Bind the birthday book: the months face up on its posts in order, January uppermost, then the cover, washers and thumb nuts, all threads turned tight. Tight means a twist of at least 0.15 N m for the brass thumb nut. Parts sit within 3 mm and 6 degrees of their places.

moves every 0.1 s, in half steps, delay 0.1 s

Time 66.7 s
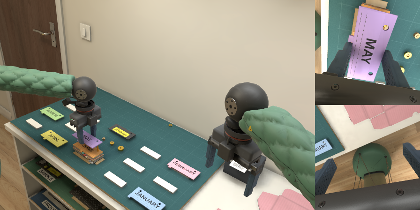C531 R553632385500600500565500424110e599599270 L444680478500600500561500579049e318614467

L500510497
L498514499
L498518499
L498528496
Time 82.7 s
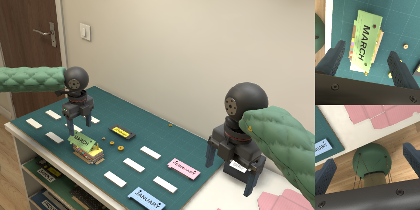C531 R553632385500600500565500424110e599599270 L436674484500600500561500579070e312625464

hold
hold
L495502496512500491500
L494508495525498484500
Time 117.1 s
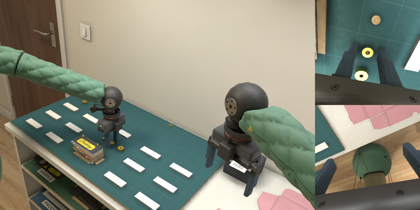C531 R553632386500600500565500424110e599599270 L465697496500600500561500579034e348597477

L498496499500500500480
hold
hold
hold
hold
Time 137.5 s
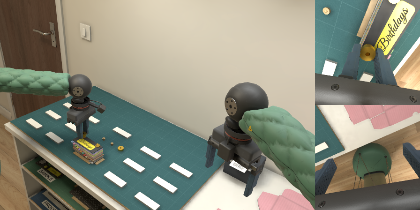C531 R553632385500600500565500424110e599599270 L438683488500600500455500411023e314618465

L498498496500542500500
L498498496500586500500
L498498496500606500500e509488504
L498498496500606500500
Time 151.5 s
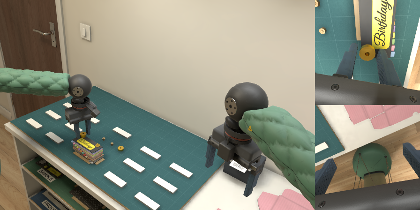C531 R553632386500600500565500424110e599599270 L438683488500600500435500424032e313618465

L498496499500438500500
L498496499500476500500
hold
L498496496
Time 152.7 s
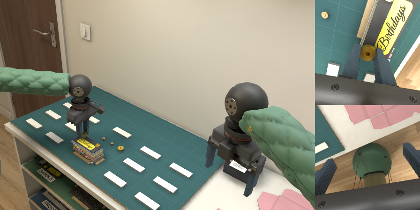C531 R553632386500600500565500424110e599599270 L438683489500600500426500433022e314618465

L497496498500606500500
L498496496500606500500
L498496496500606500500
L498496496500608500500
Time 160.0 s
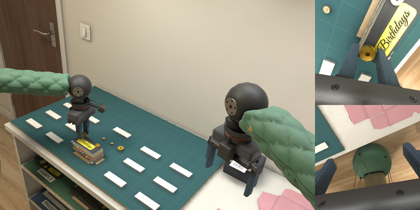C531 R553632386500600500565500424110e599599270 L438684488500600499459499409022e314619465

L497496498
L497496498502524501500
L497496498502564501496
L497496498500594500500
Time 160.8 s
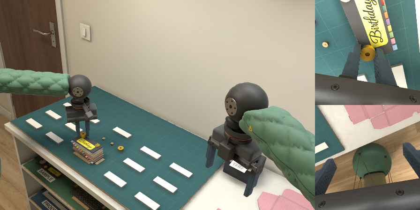C531 R553632385500600500565500424110e599599270 L438684488500600500401500485022e313619465

L498496496500608500500
L497496498500608500500e509484504
L497496498500608500500
L497496498502608501500e511488506
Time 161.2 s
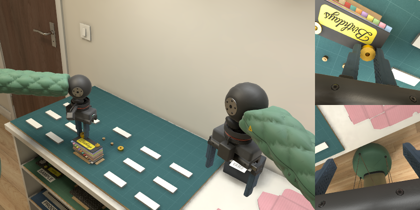C531 R553632385500600500565500424110e599599270 L438684488500600500419500559022e313620465

L498496496502608501500
L498496499502608501500
L498496499500608500500
L497496498500608500500
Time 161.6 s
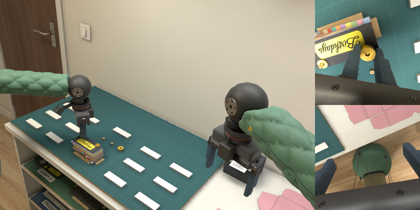C531 R553632385500600500565500424110e599599270 L438684489501600500495500600022e313620465

L497496498502608501500e509482504
L497496498502606501500
L500496497502606501500e512484507
L500496497502610501500
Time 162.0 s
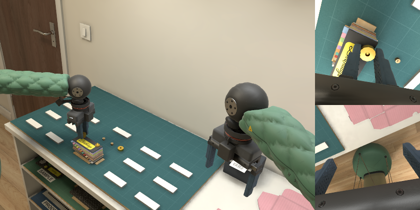C531 R553632385500600500565500424110e599599270 L438684488500600500558500581022e313621465

L497496498500610500500
L497496498500606500500
L497496498500604500500
L497496498502608501500
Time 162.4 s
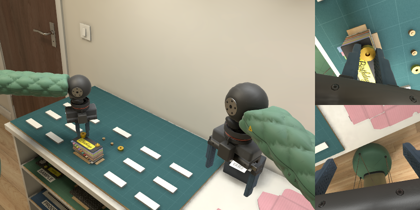C531 R553632385500600500565500424110e599599270 L438684488501600500600499506022e313621465

L497496498502606501500e515482506
L498496499502606501500
L498496499500608500500
L498496499500610500500
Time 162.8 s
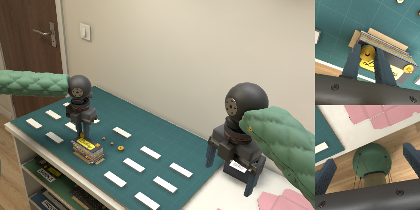C531 R553632385500600500565500424110e599599270 L438684488501600500581499442022e313621465

L497496498502608501500e511484506
L497496498502582501500
L497496498500542500500
hold
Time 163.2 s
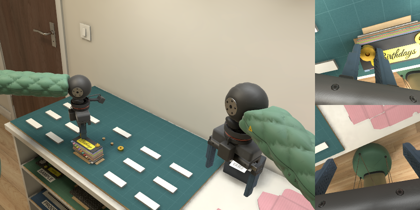C531 R553632386500600500565500424110e599599270 L438684488501600500536500407022e313622465

hold
hold
L500496497502498501510
hold
hold
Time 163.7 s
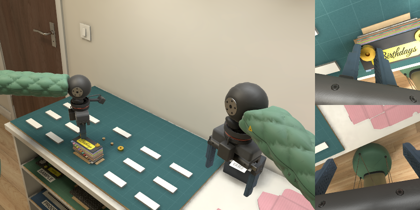C531 R553632386500600500565500424110e599599270 L438684488500600500535500406032e313621465

hold
L498496496500476500500
L498496496500436500500
L500496497500406500500
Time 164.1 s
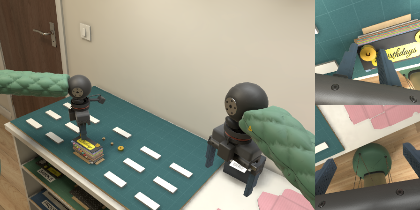C531 R553632386500600500565500424110e599599270 L437684488500600500547500412032e313621465

L500496497500394500500e511484506
L498496499500392500500
L497498498500392500500
L500496497500392500500
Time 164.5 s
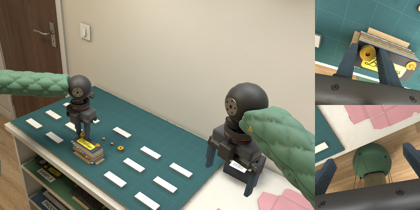C531 R553632386500600500565500424110e599599270 L437684489500600500595500469032e313621465

L500496497500394500500
L500496497500392500500
L498496496500392500500e509484504
L498496496500394500500
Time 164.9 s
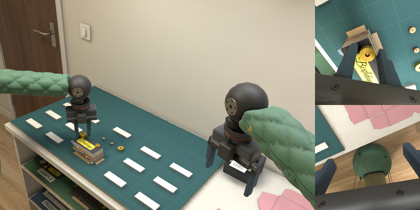C531 R553632385500600500565500424110e599599270 L438684489500600500589500546032e313620465

L497496498500394500500
L498496499500394500500e511482506
L500496497500392500500
L500496497500392500500
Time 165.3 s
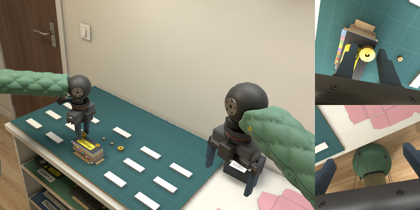C531 R553632386500600500565500424110e599599270 L437684489500600500531500595032e313620465

L498496496500392500500
L498496496500392500500e509484504
L498496496500394500500
L498496499500394500500
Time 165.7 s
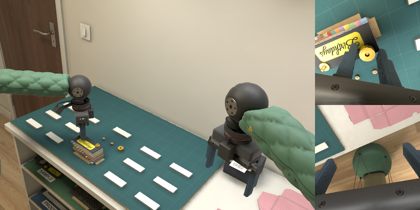C531 R553632385500600500565500424110e599599270 L437684488500600500455500589032e313620465

L498496499500392500500
L500496497500390500500e509480504
L498496496500394500500
L498496496500394500500
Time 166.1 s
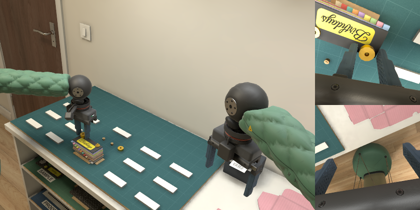C531 R553632385500600500565500424110e599599270 L438684489500600500405500530032e313619465

L500496497500394500500e511484506
L500496497500392500500
L497498498500392500500
L498496499500394500500
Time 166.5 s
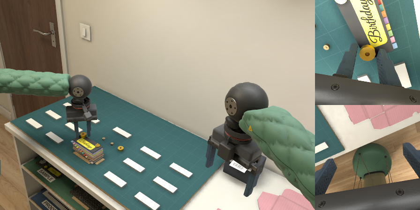C531 R553632386500600500565500424110e599599270 L438684488500600500411500455032e313619465

L500496497500392500500
L500494497500416500500
L498496496500458500500
hold
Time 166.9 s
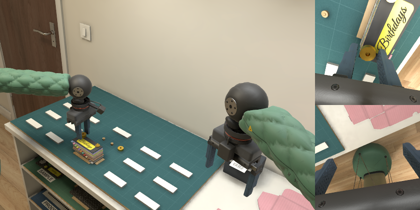C531 R553632385500600500565500424110e599599270 L438684489500600499458499409032e313618465

hold
hold
hold
L498496499502500501487
hold
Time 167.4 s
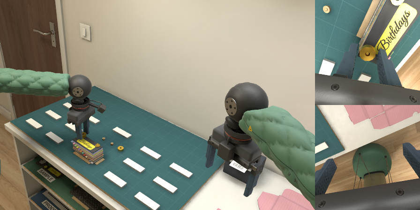C531 R553632386500600500565500424110e599599270 L438684489500600500459499409031e314618465

L498496496
hold
L498496496500506500500
L500496497500542500496
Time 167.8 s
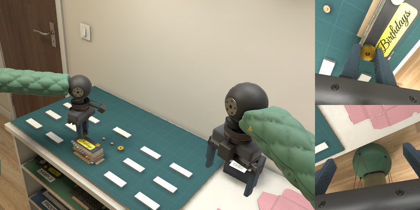C531 R553632386500600500565500424110e599599270 L437684489500600500458500409023e314618465

L500496497500582500500e511488506
L498496496500602500500
L498496496498604499500
L498496496499606502500
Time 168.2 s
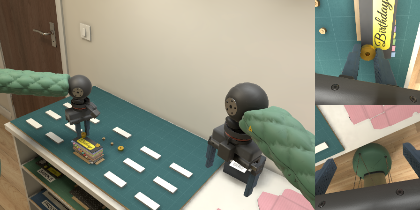C531 R553632386500600500565500424110e599599270 L438684489500600500410500456022e313619465

L498496496500604500500
L498496496500606500500
L498496496500606500500e509484504
L497496498499604502500
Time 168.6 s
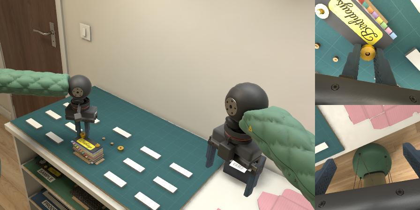C531 R553632385500600500565500424110e599599270 L438684489500600500405500531022e313619465

L497496498499602502500e512486507
L497498498500602500500
L497498498500606500500
L497498498502606501500
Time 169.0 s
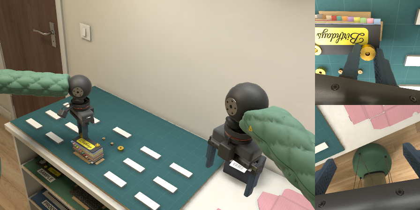C531 R553632385500600500565500424110e599599270 L438684489500600500452500588022e313620465

L497498498502604501500
L497498498502604501500
L497498498500604500500e509484504
L497498498500606500500
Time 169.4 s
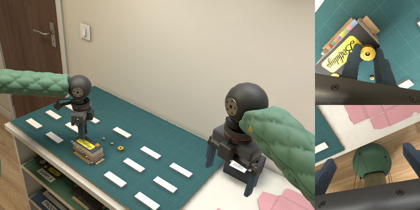C531 R553632385500600500565500424110e599599270 L438684488500600500526500597022e313620465

L497498498502606501500e511486506
L497498498502608501500
L498498499500606500500
L500496497500598500500
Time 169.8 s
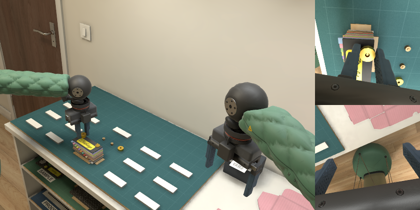C531 R553632386500600500565500424110e599599270 L437684489500600500585500552025e313621465

L498496496500588500500
L498496496500570500493
L498496496500554500500e511490506
L498496496500540500500
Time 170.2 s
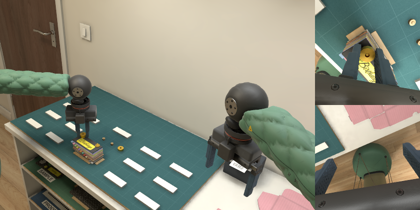C531 R553632385500600500565500424110e599599270 L438684489500600500600500501023e313621465

L498498496500528500500
hold
L497496498500506500500
hold
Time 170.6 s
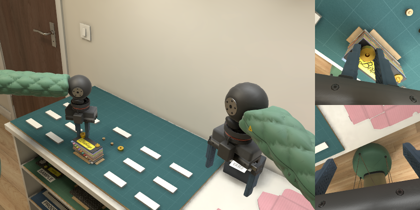C531 R553632385500600500565500424110e599599270 L438684488500600500599500489023e313621465

hold
L498496499502502501519
hold
hold
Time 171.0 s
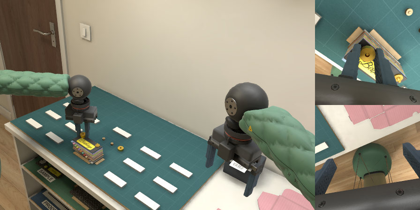C531 R553632385500600500565500424110e599599270 L438684489500600500599500488023e313621465

L498496496500500500500
hold
hold
L500494497
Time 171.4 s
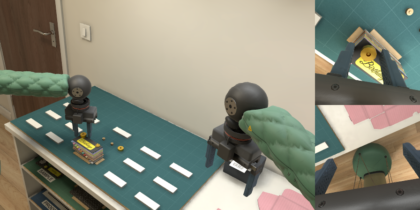C531 R553632386500600500565500424110e599599270 L437684488500600500599500488042e313621465

L500478497
L502460497500492500500
L520454497500456500500
L540462497500416500500
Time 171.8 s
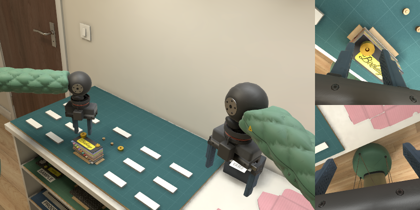C531 R553632386500600500565500424110e599599270 L439678488501600500600499501042e315617466

L555486496502394501500e570392523
L562510497500392500500e582402524
L564524495500392500500e591414525
L565526496500390500500
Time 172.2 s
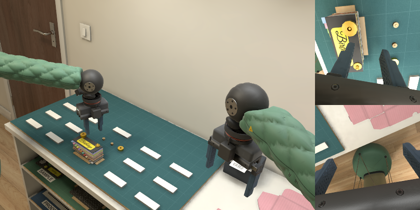C531 R553632385500600500565500424110e599599270 L452679488500600500570500572042e329597470

L562524497500392500500
L564524495501390498500
L564524495501392498500
L564522495501396498500
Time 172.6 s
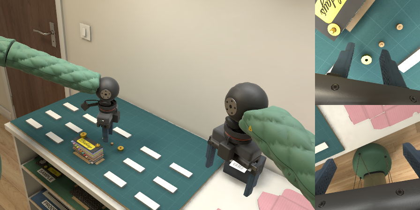C531 R553632386500600500565500424110e599599270 L466685488499600500497500600042e349583473

L552518497500414500500
L535512496500436500500e566486509
L518506496500464497500e537498508
L504500498500488497500e521502506
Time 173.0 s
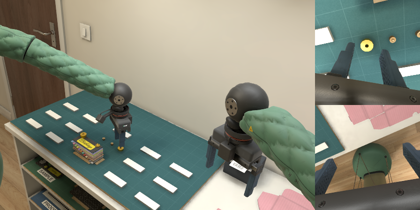C531 R553632386500600500565500424110e599599270 L474689488499600500451500587042e360578474

hold
hold
hold
hold
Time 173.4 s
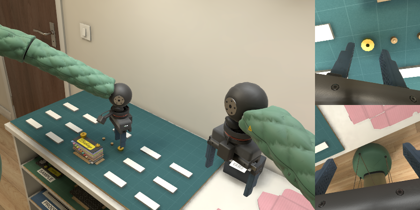C531 R553632385500600500565500424110e599599270 L475689488500600500451500587042e361578474

hold
L500496497
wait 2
L500516500
L502536501
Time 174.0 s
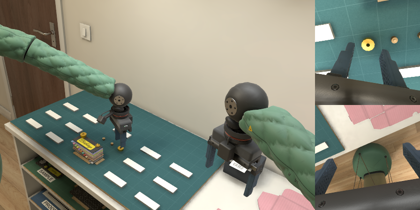C531 R553632385500600500565500424110e599599270 L475689488500600500451500587042e361578475

L500542500
L501536498
L500518497
hold
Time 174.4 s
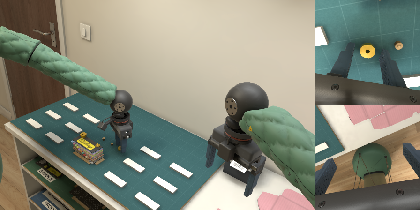C531 R553632386500600500565500424110e599599270 L475698488500600500451500587042e364580476

hold
L500496497
L500498497502500501477
hold
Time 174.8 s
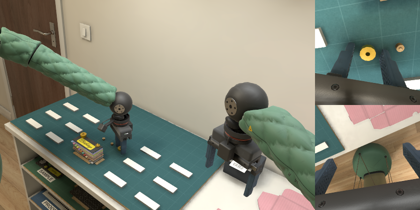C531 R553632385500600500565500424110e599599270 L475698488500600500451500587042e365580476

L498496499500500500500
hold
hold
hold
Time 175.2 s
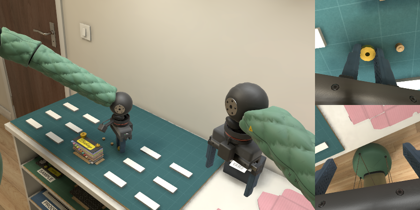C531 R553632386500600500565500424110e599599270 L475698488500600500451500587022e365580476

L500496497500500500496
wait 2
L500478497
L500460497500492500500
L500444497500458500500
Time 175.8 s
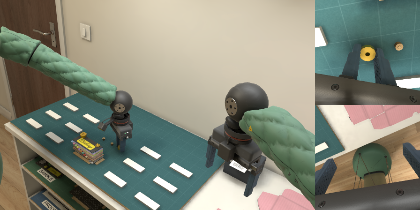C531 R553632386500600500565500424110e599599270 L475695488500600500449500586022e363579475

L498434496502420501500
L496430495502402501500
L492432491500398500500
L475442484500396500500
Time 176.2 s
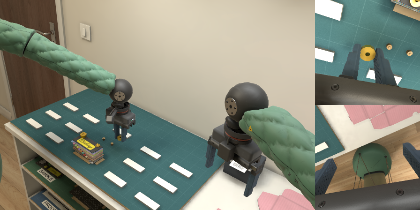C531 R553632385500600500565500424110e599599270 L474681487500600500407500537022e361569470

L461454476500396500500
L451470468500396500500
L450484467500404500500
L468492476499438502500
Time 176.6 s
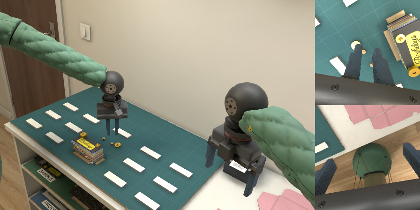C531 R553632385500600500565500424110e599599270 L465675482500600500407500464018e354560462

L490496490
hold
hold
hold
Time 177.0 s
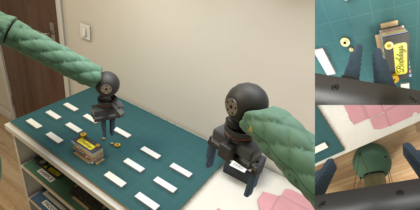C531 R553632386500600500565500424110e599599270 L464675481500600499410499455018e353559462

hold
R488504509500502500460 L496484499493496492523
R477512528500504500460 L493474502484490485500
R459522554500506500460 L489466504477488480500
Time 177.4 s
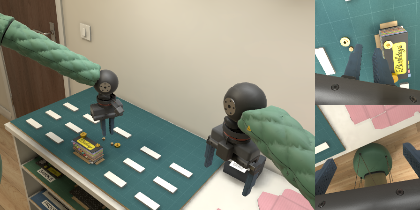C531 R551633388500600500564500423110e599599274 L463673482505600494412502452033e347564462

R446528572500508500500e489504589 L488464506474486478500
R439536582500510500500e483504602 L491458506474486475500
R436534582501512498500e479506604 L489458504475486476500
R437534581503512500460e475508604 L490456503475486476500
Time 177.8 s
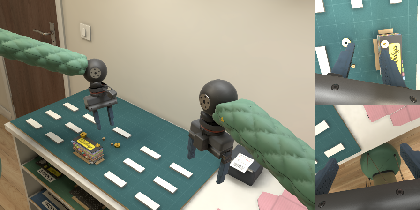C531 R538641405500600499558499419080e595599293 L461665483523595477418506443041e330579463

R437534581502510501462 L492456504475484476500
R439534582502510501500 L491456506472486477500
R437534585502510501500 L490456507472486477500
R437536585500512500500 L488456506474486475500
